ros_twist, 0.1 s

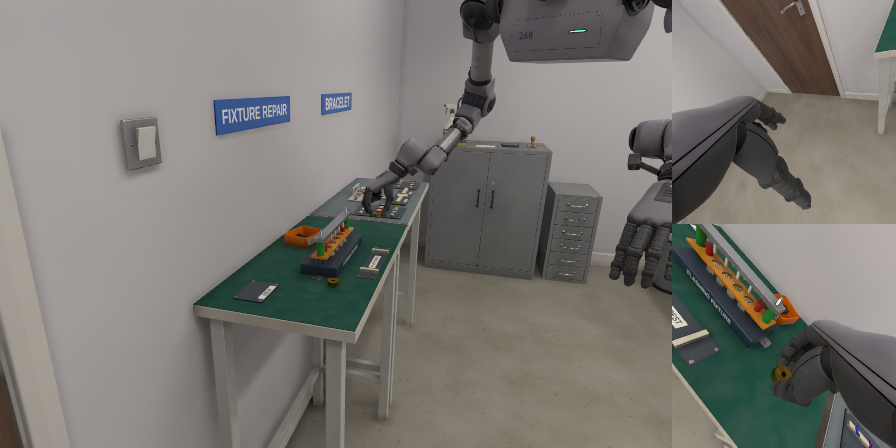R 208 -427 83, 0 0 -100, 80 -59 0, 21, tips 15 29 124, 22 64 125, 5 65 125, -12 41 58, -27 38 53. L 381 348 206, 0 0 -100, -100 0 0, 96, tips 15 12 123, 26 -105 124, 5 -106 125, -16 -106 122, -40 -102 103. Base. Camera 1158 558 476, -59 -75 -30, -79 62 1

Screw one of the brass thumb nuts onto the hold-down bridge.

right_twist: {linear: {x: 0.076, y: -0.009, z: 0.153}, angular: {x: -0.01, y: 0.00, z: 1.66}}
right_gripper: {position: 0.005}
right_thumb: {thumb_x: 0.005, thumb_y: 0.020, thumb_z: -0.010}
right_index: {index_x: 0.000, index_y: 0.000, index_z: 0.000}
right_middle: {middle_x: 0.000, middle_y: 0.000, middle_z: 0.000}
right_ring: {ring_x: 0.000, ring_y: 0.000, ring_z: 0.000}
right_little: {little_x: -0.001, little_y: 0.005, little_z: -0.013}
left_twist: {linear: {x: 0.000, y: 0.000, z: 0.000}, angular: {x: 0.00, y: 0.00, z: 0.00}}
left_gripper: {position: 0.096}
left_thumb: {thumb_x: 0.000, thumb_y: 0.000, thumb_z: 0.000}
left_index: {index_x: 0.000, index_y: 0.000, index_z: 0.000}
left_middle: {middle_x: 0.000, middle_y: 0.000, middle_z: 0.000}
left_ring: {ring_x: 0.000, ring_y: 0.000, ring_z: 0.000}
left_little: {little_x: 0.000, little_y: 0.000, little_z: 0.000}
cmd_vel: {linear: {x: 0.000, y: 0.000}, angular: {z: 0.00}}
